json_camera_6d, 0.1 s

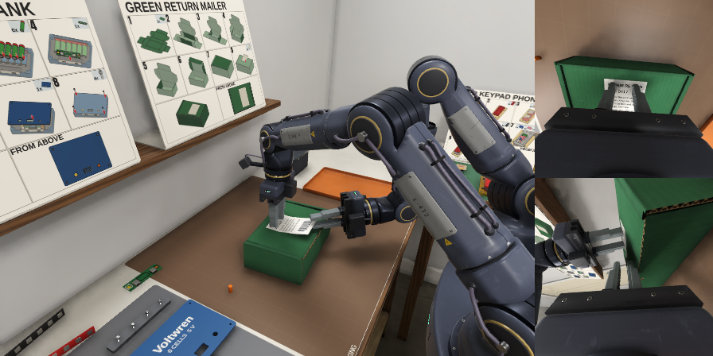R 121 109 898, -99 17 -1, 16 91 37, 12. L 25 104 922, -1 89 45, 43 -40 81, 30. Base. Camera 593, 0 -89 -45
{"right": {"position": [0.121, 0.109, 0.898], "rotation": [-0.072, -0.366, 0.928, 0.155, 0.915, 0.373], "gripper": 0.012}, "left": {"position": [0.025, 0.104, 0.922], "rotation": [-0.903, -0.199, 0.381, 0.430, -0.404, 0.807], "gripper": 0.030}, "base": [0.000, 0.000, 0.000]}

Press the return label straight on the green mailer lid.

{"right": {"position": [0.141, 0.103, 0.899], "rotation": [-0.073, -0.364, 0.928, 0.154, 0.916, 0.371], "gripper": 0.012}, "left": {"position": [0.025, 0.110, 0.925], "rotation": [-0.903, -0.192, 0.385, 0.430, -0.403, 0.808], "gripper": 0.030}, "base": [0.000, 0.000, 0.000]}
